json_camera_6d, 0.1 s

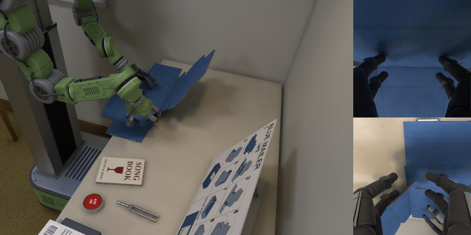R -117 4 1118, 16 43 89, -95 -16 25, 50, tips 19 -33 147, 18 33 147, -18 33 146, -18 -34 147. L -127 -112 1270, 64 70 31, 32 -62 72, 95, tips 18 55 147, 18 -56 147, -18 -56 147, -18 56 147. Base. Camera 802, 6 -74 -67
{"right": {"position": [-0.117, 0.004, 1.118], "rotation": [-0.254, 0.888, -0.384, -0.954, -0.164, 0.252], "gripper": 0.050, "thumb": [0.019, -0.033, 0.147], "index": [0.018, 0.033, 0.147], "middle": [-0.018, 0.033, 0.146], "ring": [-0.018, -0.034, 0.147]}, "left": {"position": [-0.127, -0.112, 1.270], "rotation": [-0.696, 0.358, 0.622, 0.325, -0.615, 0.718], "gripper": 0.095, "thumb": [0.018, 0.055, 0.147], "index": [0.018, -0.056, 0.147], "middle": [-0.018, -0.056, 0.147], "ring": [-0.018, 0.056, 0.147]}, "base": [0.000, 0.000, 0.000]}

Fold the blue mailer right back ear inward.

{"right": {"position": [-0.125, -0.029, 1.133], "rotation": [-0.236, 0.893, -0.384, -0.953, -0.135, 0.272], "gripper": 0.050, "thumb": [0.019, -0.033, 0.147], "index": [0.018, 0.033, 0.147], "middle": [-0.018, 0.033, 0.146], "ring": [-0.018, -0.033, 0.147]}, "left": {"position": [-0.128, -0.107, 1.276], "rotation": [-0.700, 0.357, 0.619, 0.323, -0.615, 0.719], "gripper": 0.081, "thumb": [0.020, 0.052, 0.148], "index": [0.018, -0.054, 0.148], "middle": [-0.018, -0.056, 0.147], "ring": [-0.018, 0.056, 0.147]}, "base": [0.000, 0.000, 0.000]}
